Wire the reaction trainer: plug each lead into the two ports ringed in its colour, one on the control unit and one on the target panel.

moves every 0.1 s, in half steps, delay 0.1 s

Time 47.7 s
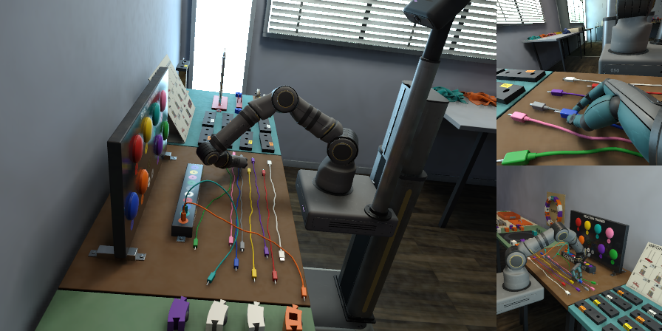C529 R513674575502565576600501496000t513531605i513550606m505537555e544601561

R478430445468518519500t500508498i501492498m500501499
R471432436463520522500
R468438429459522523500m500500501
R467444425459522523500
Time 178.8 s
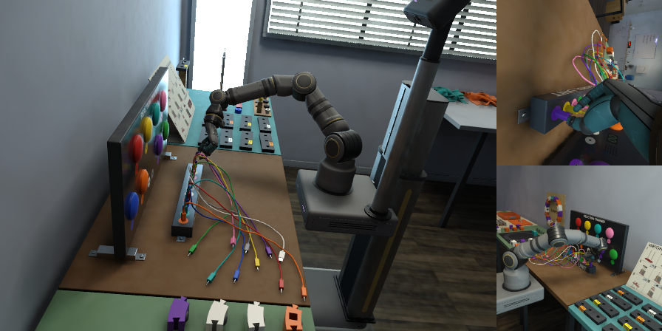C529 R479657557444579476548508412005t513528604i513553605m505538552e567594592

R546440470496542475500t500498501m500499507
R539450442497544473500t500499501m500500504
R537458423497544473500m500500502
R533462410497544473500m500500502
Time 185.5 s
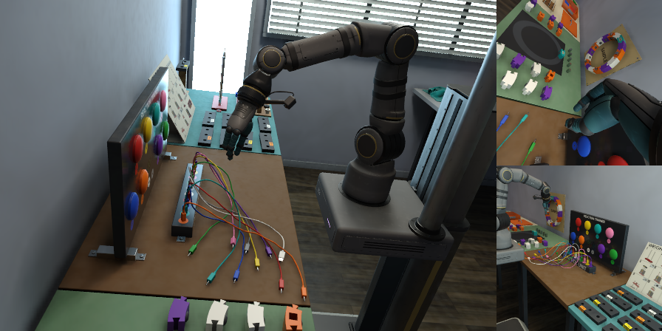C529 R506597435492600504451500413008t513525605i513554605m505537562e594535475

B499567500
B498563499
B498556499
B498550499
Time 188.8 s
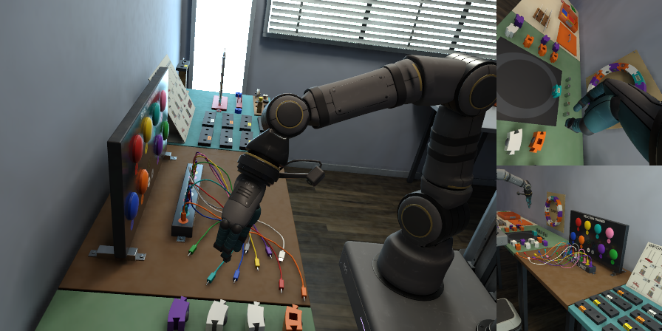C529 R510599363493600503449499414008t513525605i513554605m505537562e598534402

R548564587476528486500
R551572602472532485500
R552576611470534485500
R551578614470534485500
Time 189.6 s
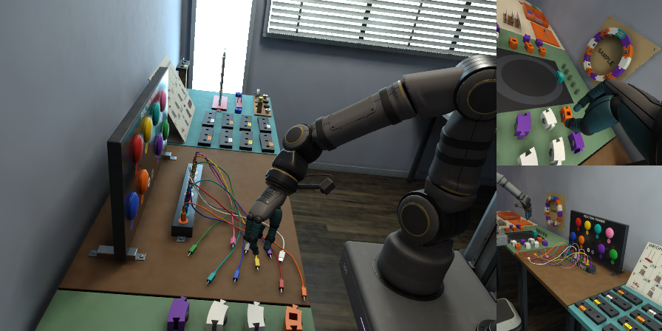C529 R525622395505596473422487438008t513525605i513554605m505537562e600534404

R552578619473532483500
R559576614473532483500
R566576611474532483500e494528617
R573576604473532483500e504536616
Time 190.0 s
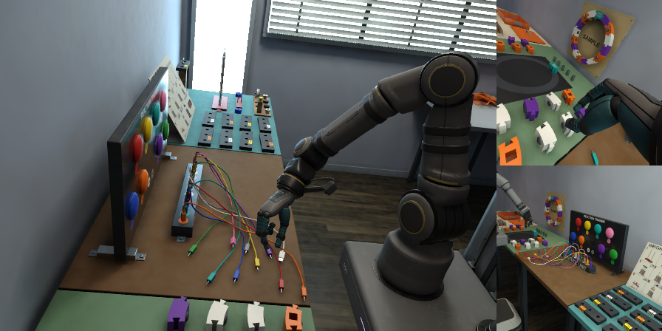C529 R534633412507590457412486455008t513525605i513554605m505537562e596537421

R580578601473532483500
R585580594473532483500
R588582590473532481500
R584586588471532481500
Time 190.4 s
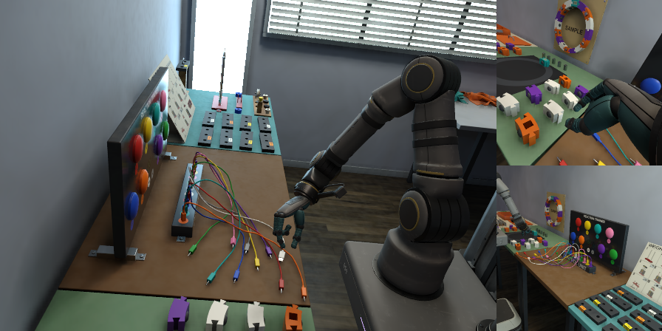C529 R546645427506582442404488473008t513525605i513554605m505537562e598544439

R579590581471534481500
R564600564471534481500
R550608541471534483500
R529602517476528484500
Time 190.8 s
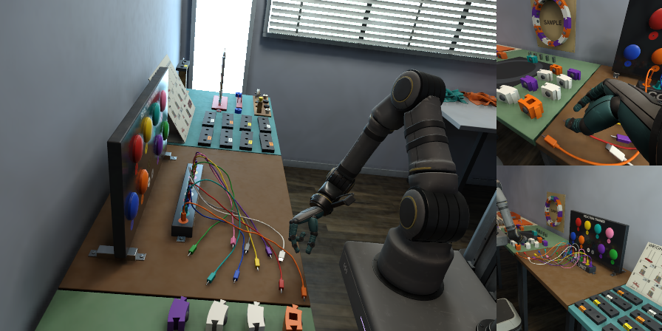C529 R557660438502570429400495492008t513525605i513554605m505537562e601557455

R516584503482522489500
R505554495489514492500
hold
hold
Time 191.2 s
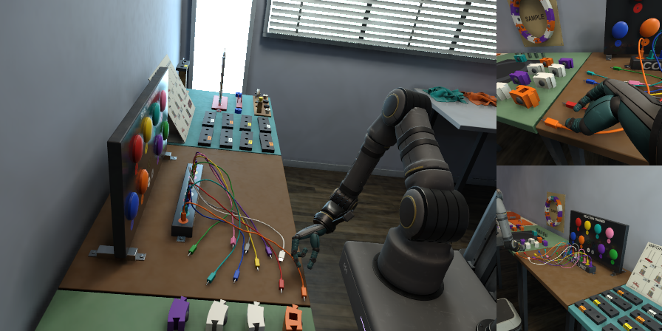C529 R559670438498564423400500503008t513525605i513554605m505537562e602567462

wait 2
R498500500
R498502498
R500510488500502500500
R501520474500506500500
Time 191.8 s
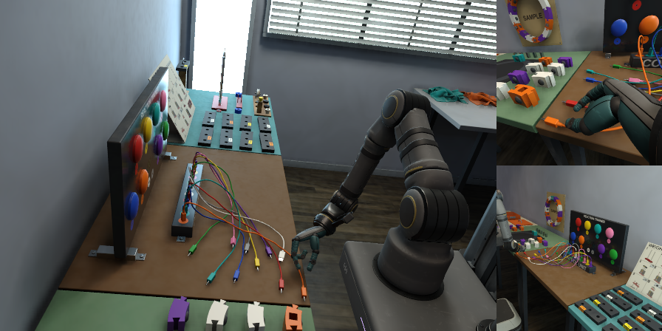C529 R559671438498564423400500503008t513525605i513554605m505537562e602568462

R503530462500510500500
R502534456500510498500
R501532460
R500526465
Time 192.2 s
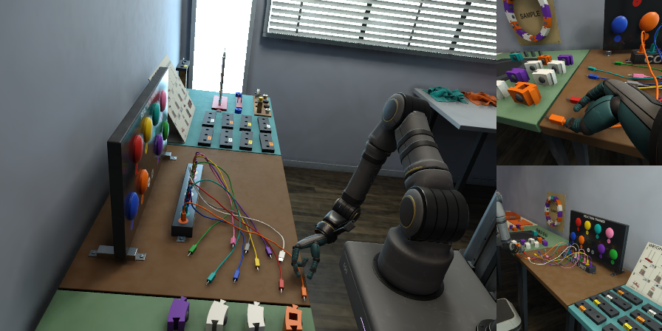C529 R560675432494564423400500507008t513525605i513554605m505537562e605572464

R499522471500502500500
R498520475
R497514483
hold
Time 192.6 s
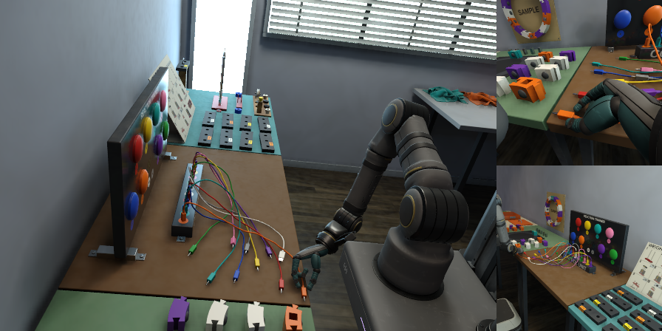C529 R560679428493564423400500509008t513525605i513554605m505537562e606575466

hold
Rt500504500i500499501
Rt500506500i500497501
hold
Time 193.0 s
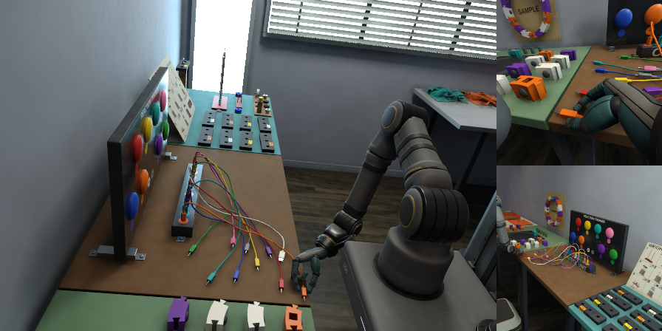C529 R559679427493564423400500509006t513526605i513552606m505537562e606576466

Rt500501500i500494500
Ri500493499
Rt500500499i500492499
Rt500505499i500496499
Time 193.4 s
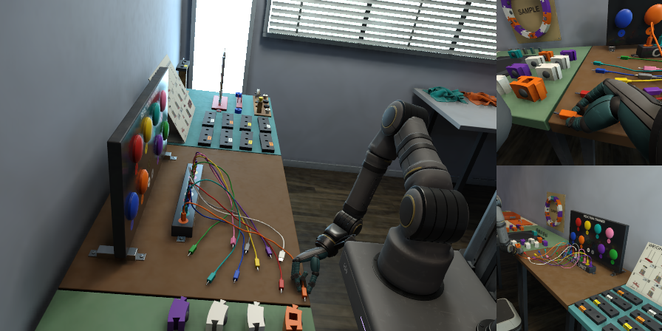C529 R559679427493564423400500509004t512526605i513548606m505537562e606576466

Rt501511497i501494498m500500499
Rt502515496i502490496m500500497
Rt502517495i502487495
Ri502488495m500500497
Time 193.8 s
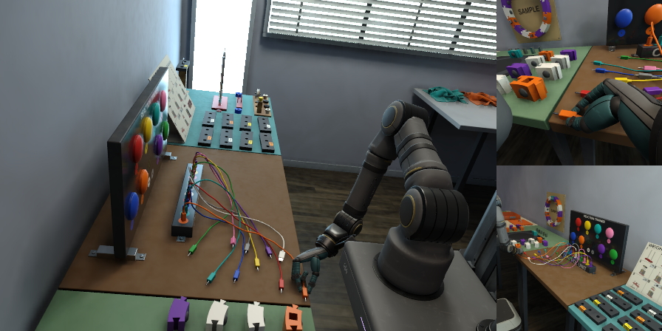C529 R560679427493564423400500509002t513527605i514547606m505537560e606576466

Rm500500497
hold
hold
R497476506m500500497
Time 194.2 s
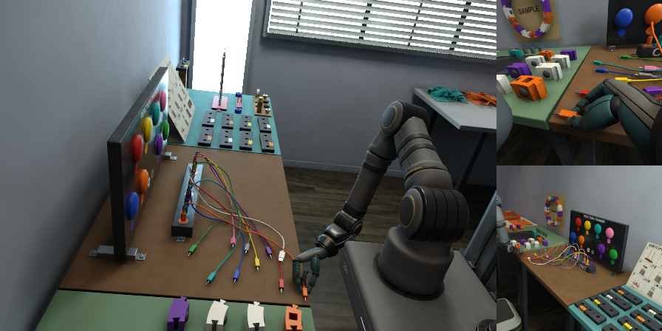C529 R560679427493564423400500509002t512527605i514547605m505537557e606576466

R492450513502502500500
R481418527502510500500t502514496i502490497
R469398539500522500500t501509497i501493498m500500498
R456386553500532500500t501508498i501494498
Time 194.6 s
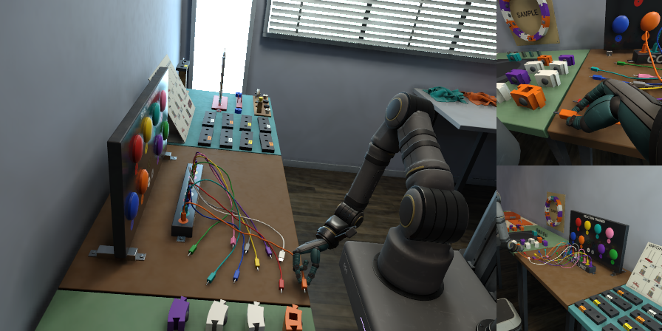C529 R557670430490565424401500513002t513529605i514548606m505537555e606566461

R447380562498538500500i501492497
R440380567500540500500t501509497i501491497
R436380566500540502500t501511497i502490497m500501500
R429384567500542502500t501512496i502489496m500501499
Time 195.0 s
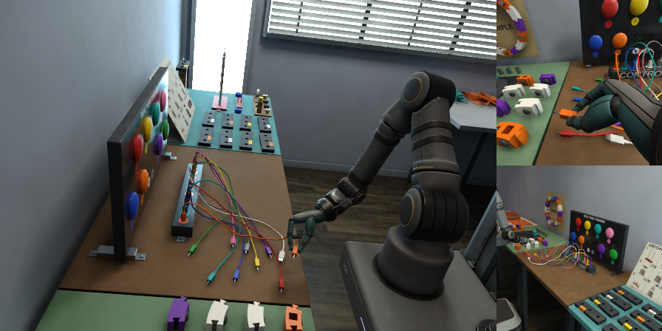C529 R548651440475565428406501533002t513528605i513548606m505537554e606550448

R424390566500544502500t501513496i502487495
R412404564498548502500t502514495i502486494
R400422562500550502500
R386446561500552502500
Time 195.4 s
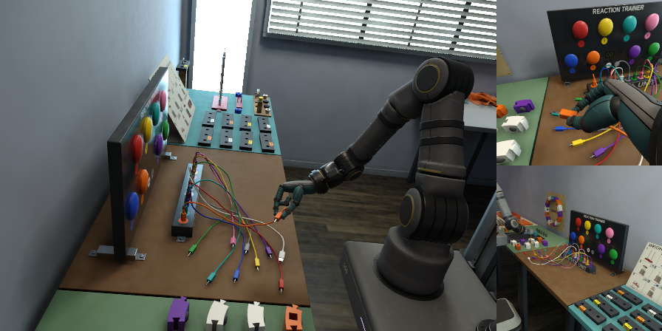C529 R535636451459565436416500554002t512529605i514548606m505538553e604542436

R377468564500552502500i502487495
R371488567500552502500
R368502568500550500500
R368512570500548500500
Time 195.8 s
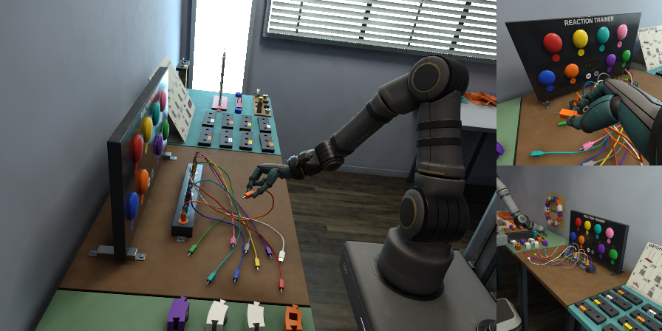C529 R515632461442564449434500575002t513529605i513548605m505538553e599542437

R370518571500546498500
R370520571500546498500
R372522569500546498500
R382526561500542498500
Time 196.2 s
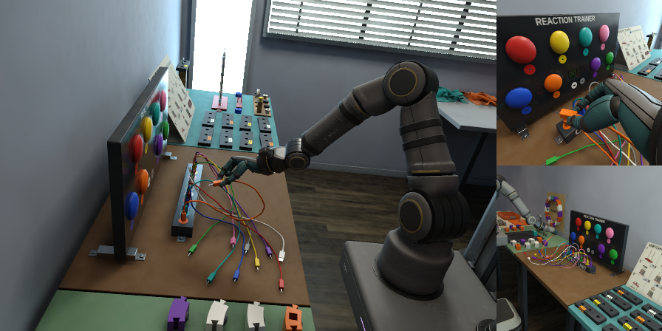C529 R495634473432564464454500589002t513529605i513548605m505538553e587549442

R393534552500538498500e381544471
R405542544500536498500e363548436
R415550534500534498500e346558396
R419552524502534498500e341578365
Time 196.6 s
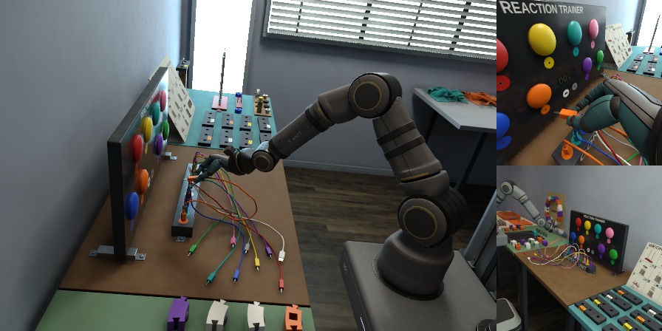C529 R480640481427564477472503596002t513529605i513548605m505538553e568556436

R422558517504532499500e347610343
R419568508506534501500e362650336
R417576500506534501500e390676351
R414582493508534501500e425682383
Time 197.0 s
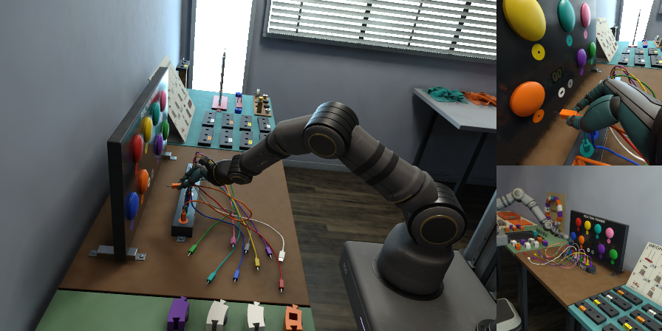C529 R468651484424564491490503599002t513529605i513548605m505538553e546574414

R421574488506528501500e455660429
R431560490506520501500
R450540493504512501500
R470522497
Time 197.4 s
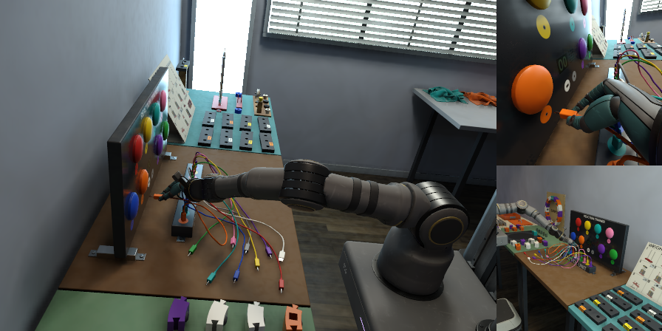C529 R457660483423564502503501600002t513529605i513548605m505538553e541594406

Rt501512496i502488496
Rt500508498i501492498
Rt500507498i501493498m500500501
Rm500499502
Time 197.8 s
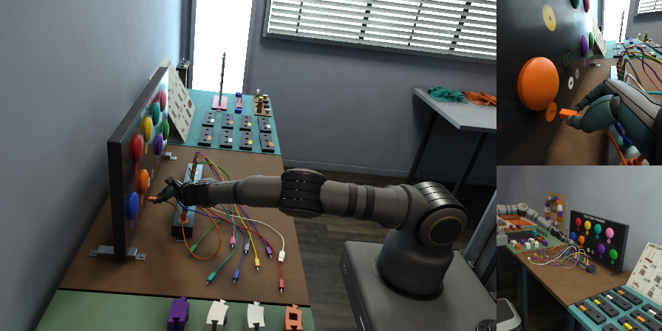C529 R455662483423564503504500600002t513528605i513548606m505538553e541597406

hold
hold
R500498498500498498500
R498498500
R494502501
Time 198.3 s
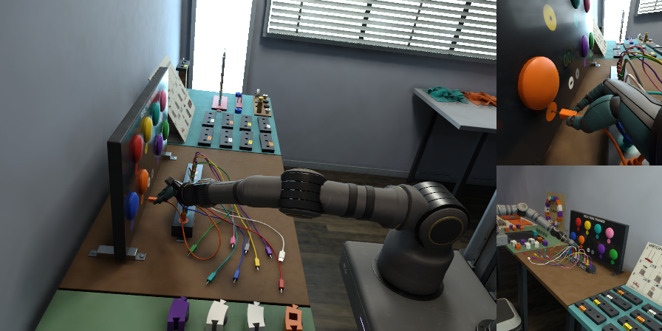C529 R455661483424565503503500600002t513528605i513548606m505537555e541596407

R489504504500498500500
R487506504
R489502502
R494500501
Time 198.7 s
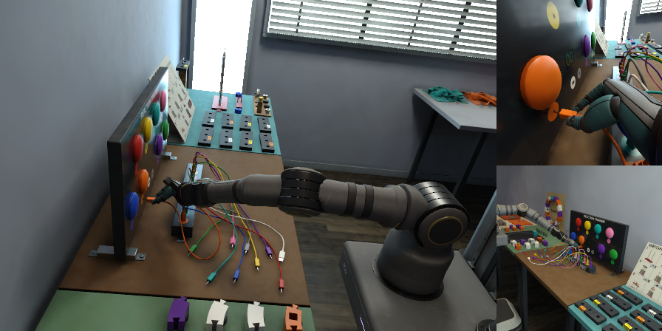C529 R453662483424565502503500600002t512528605i513548606m505537555e541597409

hold
hold
R494498499500494500500t502510497i502490497m500500501
R490498498500488500500t502517494i503484493e501502508
R486498498500482500500t503525489i505476488e499504516
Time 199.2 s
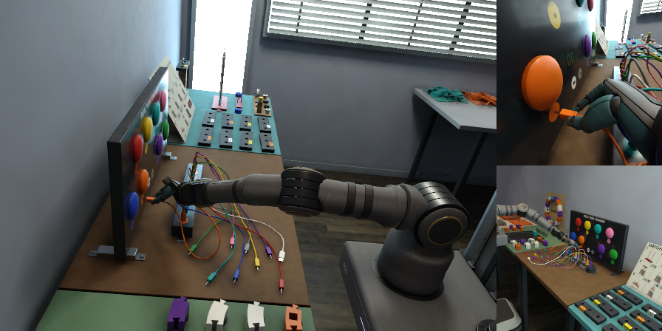C529 R453662483424565501502500600002t512528605i513548606m506537555e541597409

R482500497500480500500t504531485i506471483m500500499e503504517
R481500495500482500500t505533483i507469481m500501498e501506518
R479502492498486500500t506534482i507467480e501508516
R481502491e502504513
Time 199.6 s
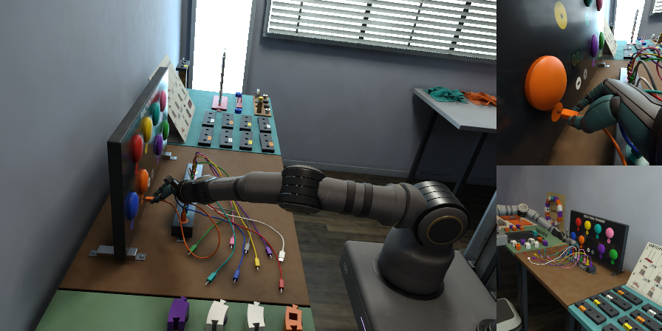C529 R452662483424565495493500600000t511530604i513547605m506538554e541598412

R482500489m500500499e501504508
R482500489500496502500e500502510
R481500491e503500509
Re501504506
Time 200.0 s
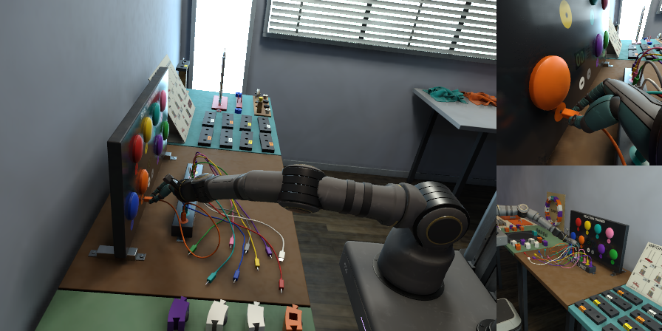C529 R451662483424565493491500600000t510531604i513548606m506538553e541598413

hold
hold
hold
hold
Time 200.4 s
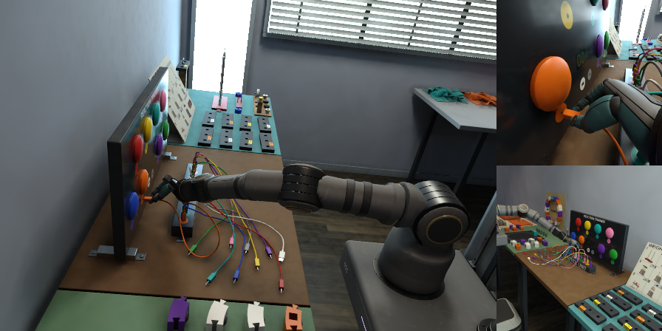C529 R450662483424565493491500600000t509531604i513548606m506538553e541598413

R492502490t509530485i507469482
R498502489t506521492i504478490
Rt502507498i501492498
Rt499500500i500501500
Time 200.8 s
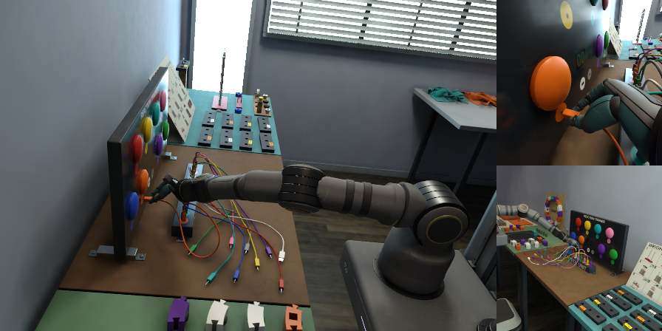C529 R451662483424565493490500600001t510530604i513549606m506538553e541598412

R495502495t499499500
Rt499498499i500500499
Rt500497499i500500499
Rt501494500i500504499m500500501
